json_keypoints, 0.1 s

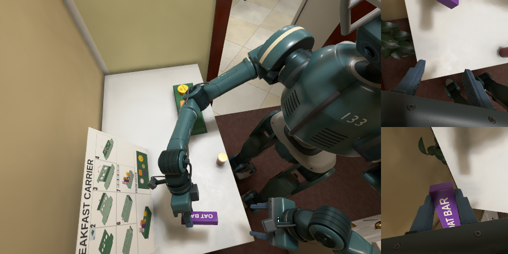R 533 40 185, 9 59 -80, -43 -70 -57, 33. L 365 144 197, 31 -28 -91, -65 -76 1, 62. Base. Camera 553 68 791, -25 -44 -86, -87 49 1
{"right": {"points": [522.0, -31.5, 281.0, 544.2, 58.3, 200.2, 521.6, 21.1, 170.0]}, "left": {"points": [328.6, 176.8, 306.7, 338.7, 112.6, 197.9, 391.8, 174.7, 196.8]}, "base": [0.0, 0.0, 0.000]}

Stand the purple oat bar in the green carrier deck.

{"right": {"points": [521.3, -30.3, 282.0, 541.7, 56.2, 198.5, 523.0, 25.3, 173.4]}, "left": {"points": [327.6, 177.4, 307.2, 338.0, 113.0, 198.5, 391.1, 175.2, 197.5]}, "base": [-45.9, 22.4, -0.004]}
